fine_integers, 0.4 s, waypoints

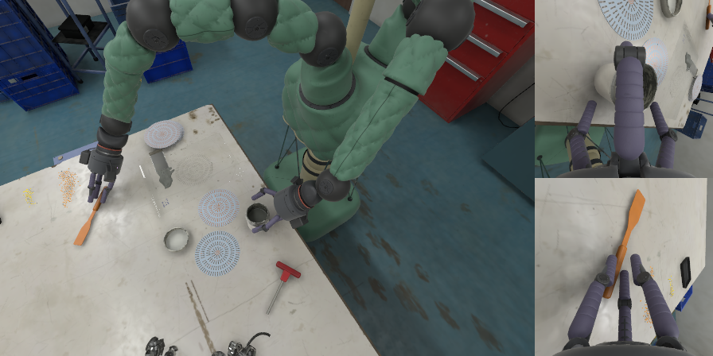R -82 -875 784, 40 -66 -63, 32 -54 77, 23. L 236 -476 811, -32 -60 -73, -35 -65 68, 98. Camera 466 -599 1490, -42 26 -87, 51 86 1
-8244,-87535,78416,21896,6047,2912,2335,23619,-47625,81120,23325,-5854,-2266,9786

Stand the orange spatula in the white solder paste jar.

-8232,-87215,77761,21873,6070,2880,41,23620,-47663,80864,23317,-5849,-2246,7296
